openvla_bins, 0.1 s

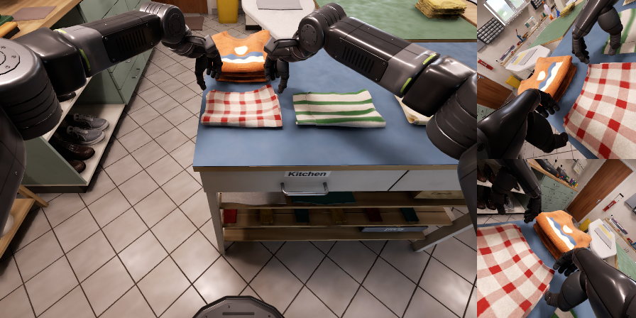R 107 -222 663, -2 58 82, -40 -75 52, 46, tips 15 17 125, 21 77 125, 4 78 126, -12 78 122, -28 80 109. L -85 -234 672, 2 58 81, -53 70 -49, 46, tips 15 -17 124, 21 -77 125, 4 -77 125, -13 -78 122, -27 -79 109. Base. Head 0 46. Camera 1306, 0 -62 -79

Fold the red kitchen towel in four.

129 128 122 132 126 129 123 128 128 128 128 128 128 128 128 128 128 128 128 128 128 128 127 128 121 132 130 126 121 128 128 128 128 128 128 128 128 128 128 128 128 128 128 128 128 128 128 128 128
